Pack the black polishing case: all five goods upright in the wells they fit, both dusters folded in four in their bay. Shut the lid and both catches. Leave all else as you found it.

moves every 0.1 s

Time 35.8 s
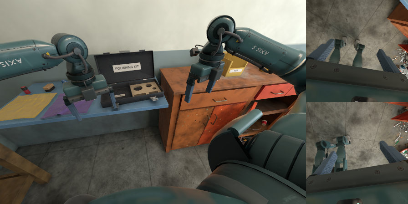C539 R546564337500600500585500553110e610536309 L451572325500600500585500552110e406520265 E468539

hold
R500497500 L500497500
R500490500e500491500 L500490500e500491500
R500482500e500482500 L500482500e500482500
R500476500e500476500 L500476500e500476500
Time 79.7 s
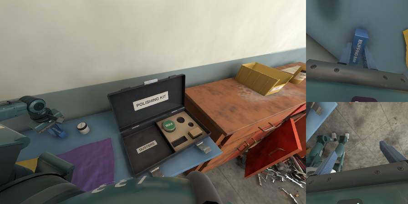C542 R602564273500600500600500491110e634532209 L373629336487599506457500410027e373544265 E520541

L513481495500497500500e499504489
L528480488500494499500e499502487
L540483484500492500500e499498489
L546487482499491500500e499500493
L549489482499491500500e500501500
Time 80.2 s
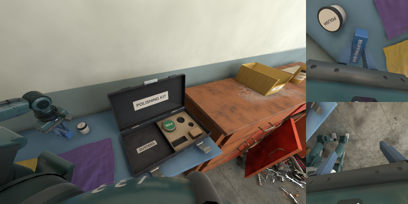C542 R602564273500600500600500491110e634532209 L391620329487599504468500405027e372544260 E520541

L550491482500492499500e500499503
L550492483500492499500e501499510
L551493484499492499500e501500517
L552493487499492500500
L552494488499491500500
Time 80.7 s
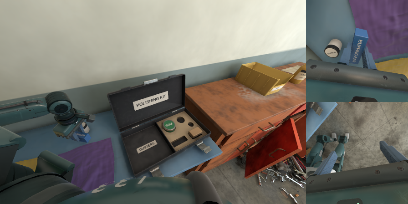C542 R602564273500600500600500491110e634532209 L418616321486599502482500402027e373544267 E520541

L552494490500491500500
L552494492500491499500
L552494495500491499500
L552494497500491499500
L553495499500491500500e533492559
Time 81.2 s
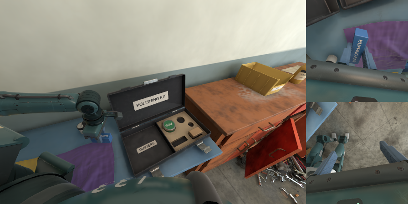C542 R602564273500600500600500491110e634532209 L446613318486599500499500400027e382542293 E520541

L553495501499491500500e541490556
L553495503499491500500e545492552
L553496504500491499500e549495545
L553495504501492499500e551495539
L553496504500492500500e550496534
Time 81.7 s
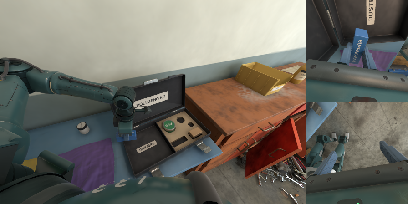C542 R602564273500600500600500491110e634532209 L475611320486599498514500401027e406538320 E520541

L553497505500492500500e553498529
Re500501500 L553498505500492499500e552499523
L553498504500493499500
L553498504500493500500
L553498504500492500500
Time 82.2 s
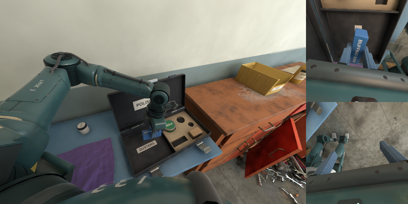C542 R602564273500600500600500491110e634532209 L503610322486599496528500404027e435538331 E520541

L553501504501492499500
L553502504501493499500
L553504504500493499500e550505499
L550509504500492500500e549506495
L544516503501492500500
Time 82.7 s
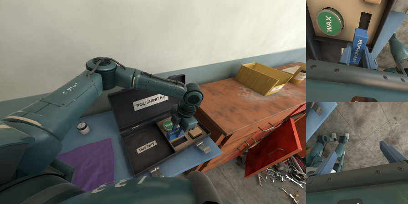C542 R602565273500600500600500491110e634532209 L531613323487599494542500409027e462541332 E520541

L531520502501494499500
L514520502
L502515502
L499507501500500500500
L499501501
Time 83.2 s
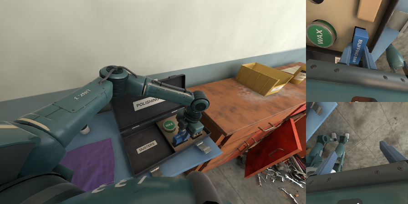C542 R602565273500600500600500491110e634532209 L537621324488599494546500411027e470547330 E520541

hold
hold
Re500505501 L497503499
L496507499
L496510499
L498510499
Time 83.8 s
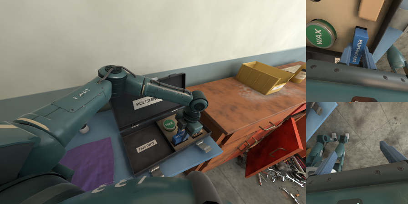C542 R602562273500600500600500491110e634531209 L535621323488599494546500411027e469547330 E520541

L499511499
L500510500
L500511500
L500510500
hold
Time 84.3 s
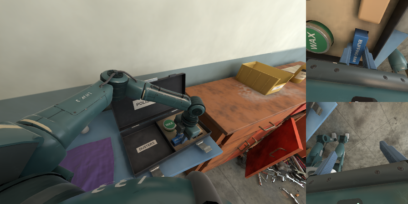C542 R602563273500600500600500491110e634531209 L535627323488599494546500411027e470551329 E520541

L500501500
hold
hold
L500500500500500500526
hold
hold
